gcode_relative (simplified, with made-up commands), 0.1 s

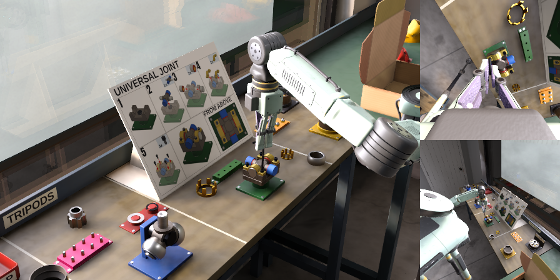R 621 101 165, 0 0 -100, 63 -78 0, 4. Base. Camera 498 1368 876, 17 -86 -49, -98 -20 0

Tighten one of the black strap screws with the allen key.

G91 G1 X-0.4 Y-0.7 Z0.0 A-0.1 B0.0 C-4.6 S0.1
